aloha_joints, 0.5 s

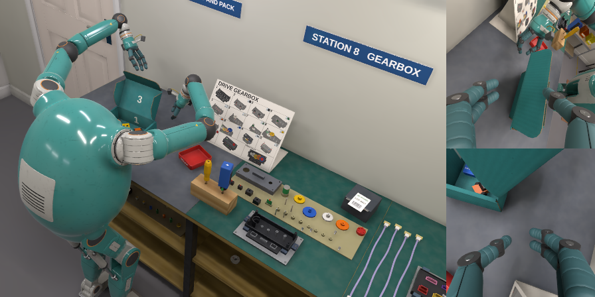R joints 85 31 -53 71 88 -81 25, 556 20 111, -5 42 -91, 90 42 15, 29, tips 0 -24 145, 12 22 147, -12 22 147. L joints 91 62 -51 56 -57 100 -128, 568 245 273, -14 -64 -76, -84 -33 43, 72, tips 0 45 145, 12 -44 146, -12 -44 147. Torso joints 455. Base. Camera -698 -1005 1273, 66 39 -64, 56 -82 9
[1.586, 1.078, -0.896, 0.975, -0.992, 1.749, -2.242, 0.57, 0.000, 0.045, 0.145, 0.012, -0.044, 0.146, -0.012, -0.044, 0.147, 1.488, 0.546, -0.928, 1.234, 1.540, -1.411, 0.441, 0.23, 0.000, -0.024, 0.145, 0.012, 0.022, 0.147, -0.012, 0.022, 0.147, 0.455, 0.000, 0.000, 0.000]

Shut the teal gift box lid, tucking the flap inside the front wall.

[1.529, 1.003, -0.826, 0.933, -0.942, 1.719, -2.494, 0.58, 0.000, 0.046, 0.145, 0.012, -0.045, 0.146, -0.012, -0.044, 0.147, 1.488, 0.546, -0.929, 1.234, 1.540, -1.411, 0.440, 0.23, 0.000, -0.023, 0.146, 0.012, 0.022, 0.147, -0.012, 0.022, 0.147, 0.455, 0.000, 0.000, 0.000]
